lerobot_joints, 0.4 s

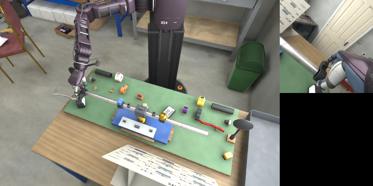R joints 88 77 -98 91 54 -43 52, 552 -452 1011, 19 -4 -98, 92 -33 19, 37, tips 12 6 104, 13 74 105, 5 38 53, -8 35 47, -18 35 43. Torso joints 705. Base. Camera 1082 -98 1725, -59 -7 -80, -5 100 -5
{"j1.pos": 88.5, "j2.pos": 77.0, "j3.pos": -97.7, "j4.pos": 90.8, "j5.pos": 54.2, "j6.pos": -43.0, "j7.pos": 52.0, "grip.pos": 46, "thumb_x.pos": 12.5, "thumb_y.pos": 6.2, "thumb_z.pos": 104.4, "index_x.pos": 12.8, "index_y.pos": 74.0, "index_z.pos": 105.5, "middle_x.pos": 5.4, "middle_y.pos": 38.1, "middle_z.pos": 52.8, "ring_x.pos": -8.0, "ring_y.pos": 35.1, "ring_z.pos": 47.0, "little_x.pos": -18.3, "little_y.pos": 35.2, "little_z.pos": 42.8, "t1.pos": 705.3, "forward.pos": 0.0, "left.pos": 0.0, "turn_left.pos": 0.0}

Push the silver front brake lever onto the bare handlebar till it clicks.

{"j1.pos": 88.4, "j2.pos": 76.3, "j3.pos": -97.4, "j4.pos": 91.5, "j5.pos": 53.2, "j6.pos": -43.9, "j7.pos": 53.5, "grip.pos": 27, "thumb_x.pos": 14.1, "thumb_y.pos": 28.7, "thumb_z.pos": 101.5, "index_x.pos": 13.9, "index_y.pos": 52.5, "index_z.pos": 103.4, "middle_x.pos": 5.4, "middle_y.pos": 38.1, "middle_z.pos": 52.7, "ring_x.pos": -9.0, "ring_y.pos": 36.1, "ring_z.pos": 47.0, "little_x.pos": -18.1, "little_y.pos": 35.2, "little_z.pos": 42.7, "t1.pos": 705.3, "forward.pos": 0.1, "left.pos": 0.2, "turn_left.pos": 0.0}
